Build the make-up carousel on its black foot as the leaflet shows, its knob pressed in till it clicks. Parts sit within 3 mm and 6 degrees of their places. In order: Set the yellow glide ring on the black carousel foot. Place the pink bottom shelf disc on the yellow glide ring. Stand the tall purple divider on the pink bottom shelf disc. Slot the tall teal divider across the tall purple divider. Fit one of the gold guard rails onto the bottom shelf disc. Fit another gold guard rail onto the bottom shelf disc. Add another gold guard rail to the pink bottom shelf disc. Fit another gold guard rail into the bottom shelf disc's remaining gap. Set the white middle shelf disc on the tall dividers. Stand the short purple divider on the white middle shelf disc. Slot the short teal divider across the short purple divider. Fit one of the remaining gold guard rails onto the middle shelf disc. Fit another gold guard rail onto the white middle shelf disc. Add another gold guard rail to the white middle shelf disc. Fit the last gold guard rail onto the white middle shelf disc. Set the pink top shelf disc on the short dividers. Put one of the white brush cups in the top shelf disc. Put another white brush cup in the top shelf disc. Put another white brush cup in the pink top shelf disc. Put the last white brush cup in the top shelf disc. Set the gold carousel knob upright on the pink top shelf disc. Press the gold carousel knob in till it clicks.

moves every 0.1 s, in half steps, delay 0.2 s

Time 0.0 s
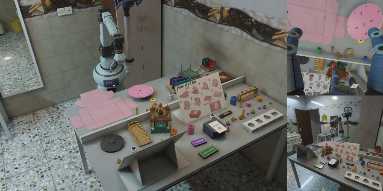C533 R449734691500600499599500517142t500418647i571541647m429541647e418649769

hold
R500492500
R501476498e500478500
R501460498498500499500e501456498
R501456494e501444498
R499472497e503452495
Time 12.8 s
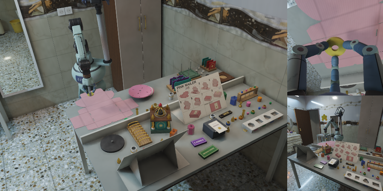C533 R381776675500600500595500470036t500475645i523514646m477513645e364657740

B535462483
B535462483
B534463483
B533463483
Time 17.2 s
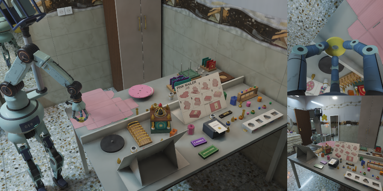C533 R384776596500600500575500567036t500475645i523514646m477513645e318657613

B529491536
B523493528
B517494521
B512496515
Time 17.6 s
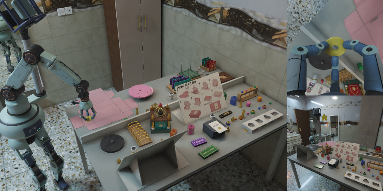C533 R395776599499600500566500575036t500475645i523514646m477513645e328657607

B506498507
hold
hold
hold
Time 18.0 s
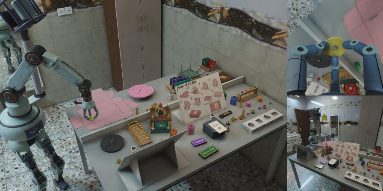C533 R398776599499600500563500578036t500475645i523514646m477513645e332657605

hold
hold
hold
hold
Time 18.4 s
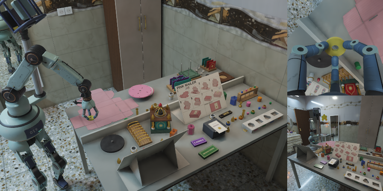C533 R398776600500600500563500578036t500475645i523514646m477513645e332657605

R517504486500502500500
R537508470500506500500
R556514453500510500500
R569516442500512500500
R576518437500512500500
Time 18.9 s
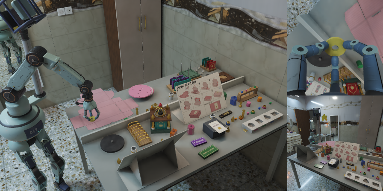C533 R402776597499600500565500576036t500475645i523514646m477513645e335660603

R576518437499512497500
R572516441499512497500
R563514448499510497500
R553512459499508497500
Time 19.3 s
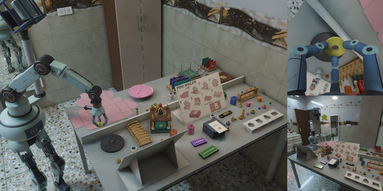C533 R418780584499600501571500570036t500475645i523514646m477513645e345673597

R545510465500506500500
R537508470500506500500
R527506476
R514504487499502497500
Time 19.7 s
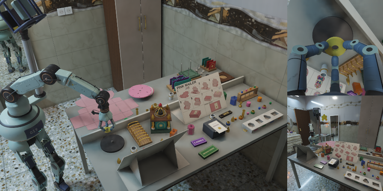C533 R430782574499600501576500566036t500475645i523514646m477513645e353687592

hold
hold
hold
R502520501499500502500
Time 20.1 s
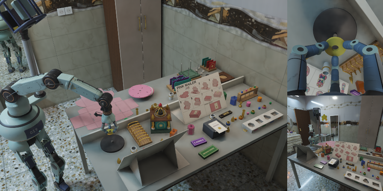C533 R434784571500600501577499564036t500475645i523514646m477513645e355692591

R503542499
R504556500497500501500
R504558500497500501500
R502554501497500501500
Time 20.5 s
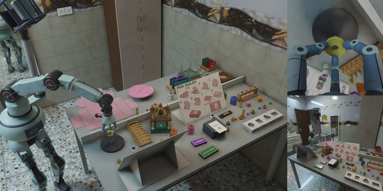C533 R434788571499600500577500564036t500475645i523514646m477513645e356695591

R501544498497500501500
R501530498
R500524500
hold
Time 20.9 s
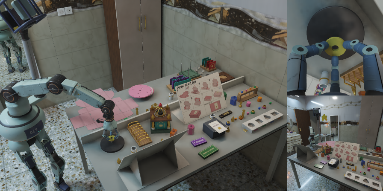C533 R435799571499600498577502564036t500475645i523514646m477513645e358703591

hold
R500500500
hold
hold
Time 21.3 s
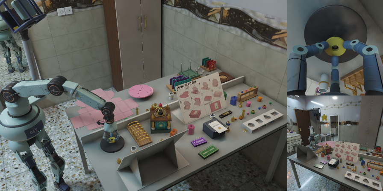C533 R435803571499600498577502564036t500475645i523514646m477513645e359705591

R500504500503500499500
R501506498
R499508497503500499500
R500508500
R500508500
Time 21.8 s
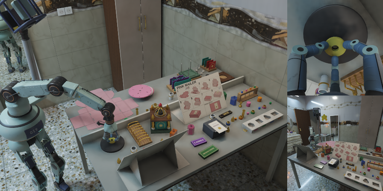C533 R435804571499600500577501564036t500475645i523514646m477513645e359706590

R500506500
R500506500
R500508500
R500510500
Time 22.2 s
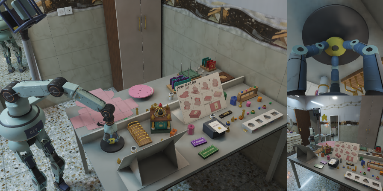C533 R435805571499600500577501564036t500475645i524514646m477513645e359707590

R500508500
R500508500
R500506500
R500506500
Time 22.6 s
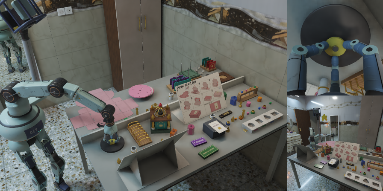C533 R435807571499600500577500564036t500475645i524514646m477513645e359708590

R500500500
hold
hold
hold
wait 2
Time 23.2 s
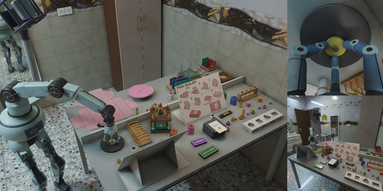C533 R435808571499600500577500564036t500475645i524514646m477513645e359708590

R498500492
R495500484
R495500476
R494502474
R492502470t500504498
R490502469t500500501
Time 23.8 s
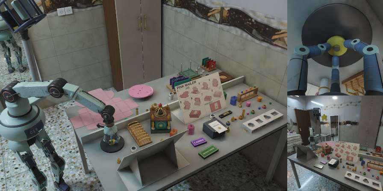C533 R435807569500600501577500564027t500488640i526513646m479512645e359708589

R491502472t500499501
R493502480
Rm511493494
Rm501499500
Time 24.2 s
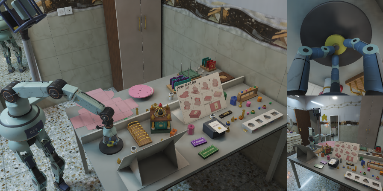C533 R434807565499600501577500564021t500491639i527514647m487508642e358709587

R501502498500500500500t500497501i481489490m496502503
Rt500491504i491494496m489506506
Rt500486506i501500500m483510508
Rt500494505i506503504m489506507
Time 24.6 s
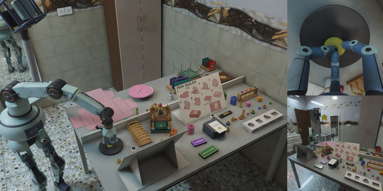C533 R433807565499600502577500564011t500490639i521512645m495503638e358708587

R500504500
Rt500503500i498499500m501499500
R500500500t500510497i488493495m511493495
Rt500517492i479488488m520488488
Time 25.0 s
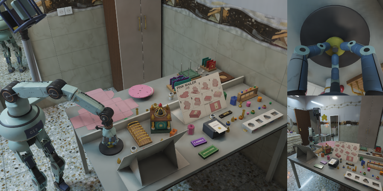C533 R433807564499600501577500564025t500480645i518511645m482510645e358708586

Rt500516493i481489489m519489489
Rt500510495i488493493m513493493
Ri487493492m514493492
R500500500t500509495i486492491m514492491
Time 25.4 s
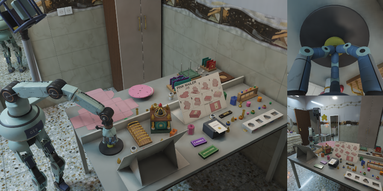C533 R433807565499600501577500564004t500491641i509505641m490505641e358708587

hold
hold
Rt500509495
hold
Rt500504498i491495494m510495494
Rt500489503i506504501m495504501
Rt500474504i520512504m480512504
Rt500471505i524514505m476514505
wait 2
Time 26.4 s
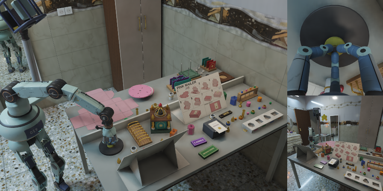C533 R433807565499600501577500564019t500481644i514508643m486508643e358708587

Rt500498500
Rm499501500
hold
hold
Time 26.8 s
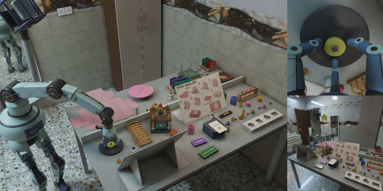C533 R433807564499600501577500564060t500462647i533519647m467519647e358708587

R500476500500502500500
R500446500500506500500t500494500i505503500m495503500
R499414502500520500500t500482500i516509500m485509500
R495400504499536502500t500473500i524514500m477513500
R485416515499554502500t500479500i519511500
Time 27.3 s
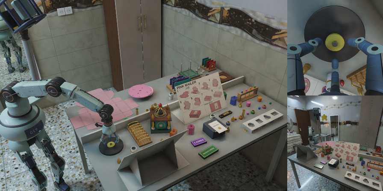C533 R433799565499600501580500561066t500458647i535520647m465521647e357704587

R475446528499566502500
R466470536499572502500
R462484539499574502500
R462490539500576500500
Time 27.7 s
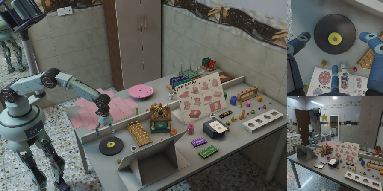C533 R429783569499600501598500522114t500434647i556532647m444532647e353690589

R462492539500576500500
R462492539499572502500
R462492539499574502500
R462492539499574502500
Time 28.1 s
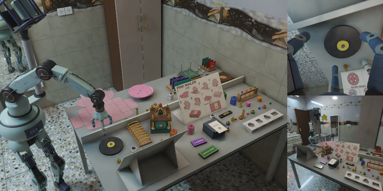C533 R421781577500600501594500465115t500434647i557533647m444533647e347677593

R463492537499572502500
R462492539500574500500
R462492539500576500500
R463492537499574502500
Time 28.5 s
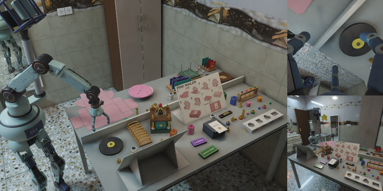C533 R412779586500600500560500420115t500434647i557533647m443533647e342669598

R466492536499570502500
R467492534500564500500
R470494529500558500500
R475494525500550500500
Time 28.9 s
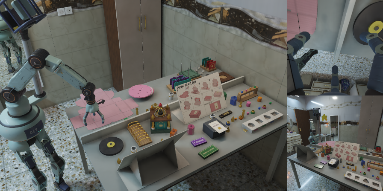C533 R404777594500600500510500401115t500434647i557533647m443533647e337662602

R478496522500542500500
R486496517500532500500
R489498512501524503500
R493500508501514503500
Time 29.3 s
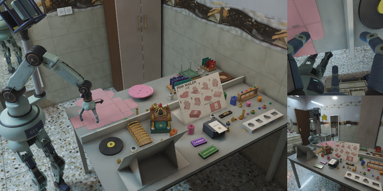C533 R399776599501600500474500403115t500434647i557533647m443533647e333658604

R498500503500504500500
hold
hold
B499501498
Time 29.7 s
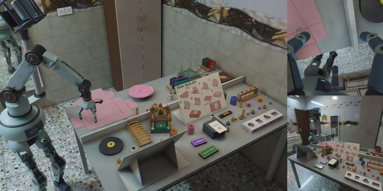C533 R398776600500600500466500406115t500434647i557533647m443533647e332657605

B494502493
R500500500 B487505486
B481508479
B474511471
